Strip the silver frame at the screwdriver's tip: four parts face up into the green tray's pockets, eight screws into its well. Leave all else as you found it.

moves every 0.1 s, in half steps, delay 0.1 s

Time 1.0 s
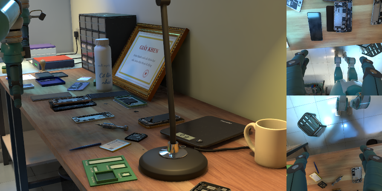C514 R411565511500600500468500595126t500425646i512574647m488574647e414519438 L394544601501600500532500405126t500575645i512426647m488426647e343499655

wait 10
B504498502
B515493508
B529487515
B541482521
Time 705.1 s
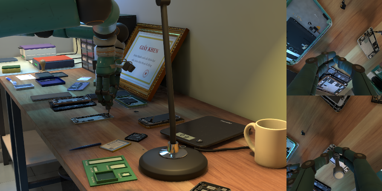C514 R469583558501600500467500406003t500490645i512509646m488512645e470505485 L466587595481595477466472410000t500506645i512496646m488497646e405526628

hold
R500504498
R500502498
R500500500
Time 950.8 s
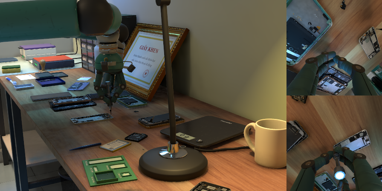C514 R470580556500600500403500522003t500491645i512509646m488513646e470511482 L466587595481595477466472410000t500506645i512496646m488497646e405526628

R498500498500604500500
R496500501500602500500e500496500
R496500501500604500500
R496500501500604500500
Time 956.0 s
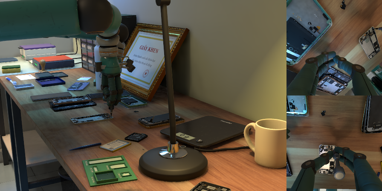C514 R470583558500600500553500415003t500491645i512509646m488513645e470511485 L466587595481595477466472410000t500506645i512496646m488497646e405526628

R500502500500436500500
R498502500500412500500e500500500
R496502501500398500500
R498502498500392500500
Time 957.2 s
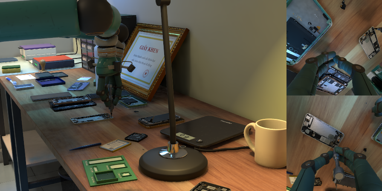C514 R469583557500600500547500588003t500491645i512509646m488513645e470511484 L466587595481595477466472410000t500506645i512496646m488497646e405526628

R501502496500398500500e500498498
R502502498500434500500
hold
Rt500518491i500492497m500480491
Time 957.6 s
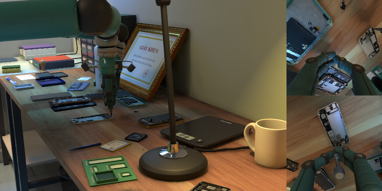C514 R470583556500600500490500600003t500491645i512509646m488513645e470511483 L466587595481595477467472410000t500506645i512496646m488497646e405526628

Rt500520490i500491496m500479490
Rt500521489i500490496m500478490
hold
hold
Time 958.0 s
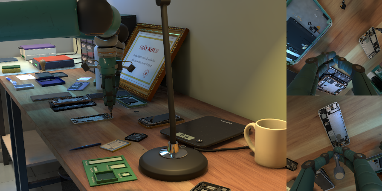C514 R470583556500600500490500600003t500491645i512509646m488513645e470511483 L466587595481595477467472410000t500506645i512496646m488497646e405526628

hold
hold
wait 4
R500500500
R500496500
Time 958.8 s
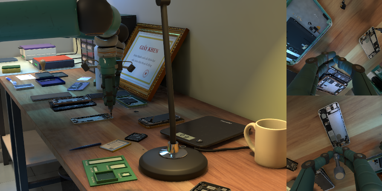C514 R470583556500600500490500600003t500491645i512509646m488513645e470511483 L466587595481595477466472410000t500506645i512496646m488497646e405526628

hold
R500498500t500515493i500494498m500482492
Rt500514493i500495498m500483492
R500502500
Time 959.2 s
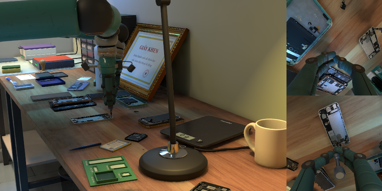C514 R470583556500600500491500600004t500490645i512509646m488513646e470511483 L466587595481595477466472410000t500506645i512496646m488497646e405526628

R500504500
R500504500
hold
hold
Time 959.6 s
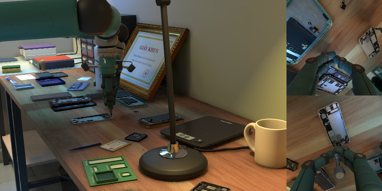C514 R470583556500600500491500600004t500490645i512509646m488513645e470511483 L466587595481595477466472410000t500506645i512496646m488497646e405526628

Rt500515492i500493497m500482492
Rt500518491i500491496m500480491
Rt500520490i500490496m500479490
Rt500521489i500489495m500478489
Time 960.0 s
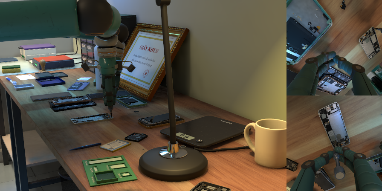C514 R470583556500600500491500600003t500490645i512509646m488513645e470511483 L466587595481595477467472410000t500506645i512496646m488497646e405526628

hold
hold
hold
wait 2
R500500500
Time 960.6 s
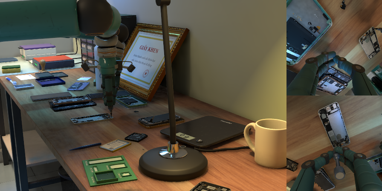C514 R470583556500600500491500600003t500491645i512509646m488513645e470511483 L466587595481595477467472410000t500506645i512496646m488497646e405526628

R500498500
R498498500t500518491i500491497m500480491
Rt500514493i500495498m500483492
R500500500
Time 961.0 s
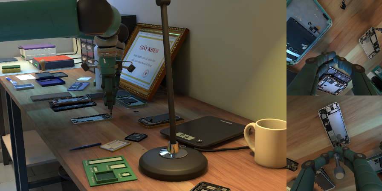C514 R469583556500600500491500600003t500491645i512509646m488513645e470511483 L466587595481595477467472410000t500506645i512496646m488497646e405526628

R500502500
R500504500
R500504500
Rt500515492i500493497m500482492
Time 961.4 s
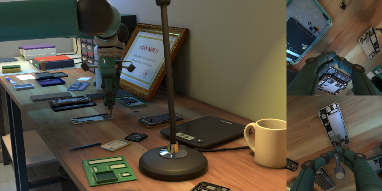C514 R469583556500600500491500600004t500490645i512509646m488513645e470511483 L466587595481595477466472410000t500506645i512496646m488497646e405526628

Rt500518491i500492496m500481491
Rt500520490i500490496m500479490
Rt500521489i500489496m500478490
hold
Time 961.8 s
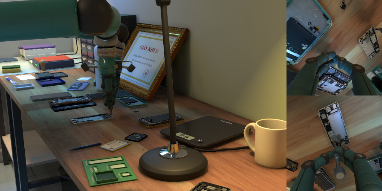C514 R469583556500600500491500600003t500491645i512509646m488513645e470511483 L466587595481595477467472410000t500506645i512496646m488497646e405526628

hold
hold
hold
hold
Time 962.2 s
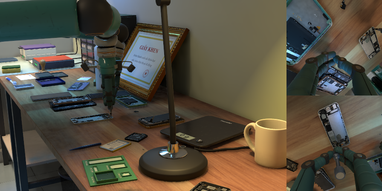C514 R469583556500600500491500600003t500491645i512509646m488513645e470511483 L466587595481595477467472410000t500506645i512496646m488497646e405526628

hold
hold
hold
hold
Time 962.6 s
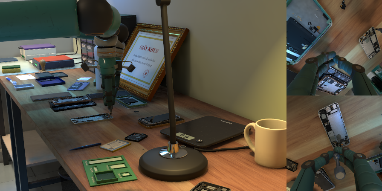C514 R469583556500600500491500600003t500491645i512509646m488513645e470511483 L466587595481595477466472410000t500506645i512496646m488497646e405526628

hold
R500500498
R500498498
Rt500518491i500491496m500480491
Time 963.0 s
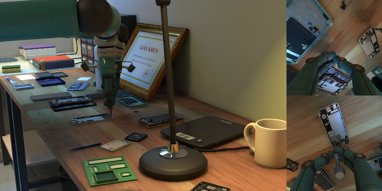C514 R469583556500600500491500600003t500491645i512509646m488513645e470511482 L466587595481595477467472410000t500506645i512496646m488497646e405526628

Rt500514494i500495498m500483493
R502500500
R502502500
R500504500t500515493
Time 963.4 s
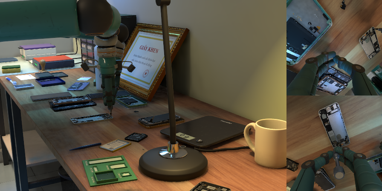C514 R469583556500600500491500600004t500490645i512509646m488513646e470511482 L466587595481595477466472410000t500506645i512496646m488497646e405526628

hold
R500504500t500516492i500493497m500482492
Rt500518491i500492496m500481491
Rt500520489i500490495m500479490
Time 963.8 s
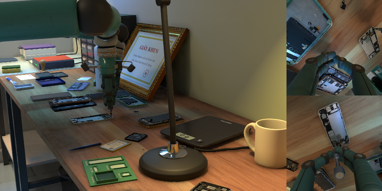C514 R469583556500600500491500600004t500490645i512509646m488513646e470511482 L466587595481595477467472410000t500506645i512496646m488497646e405526628

Rt500521488i500489495m500478489
Rt500521489
hold
hold
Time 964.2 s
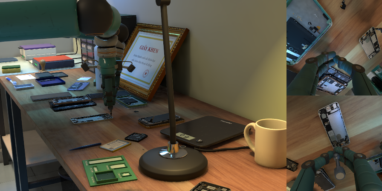C514 R469583556500600500491500600003t500491645i512509646m488513645e470511482 L466587595481595477467472410000t500506645i512496646m488497646e405526628

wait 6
R500502500
R500498500
R498498498
Rt500515493i500494498m500482492
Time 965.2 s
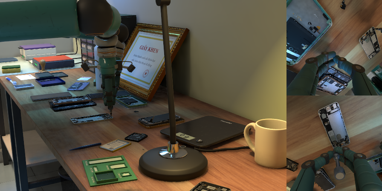C514 R469583556500600500491500600003t500491645i512509646m488513645e470511482 L466587595481595477467472410000t500506645i512496646m488497646e405526628

R500502498t500514493i500495498m500483492
hold
R500504500
R500506500
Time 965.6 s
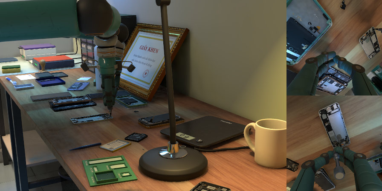C514 R469583556500600500491500600004t500490645i512509646m488513645e470511482 L466587595481595477466472410000t500506645i512496646m488497646e405526628

Rt500516492i500493497m500482492
Rt500518491i500492497m500481491
Rt500520490i500490496m500479490
Rt500521489i500489496m500478490
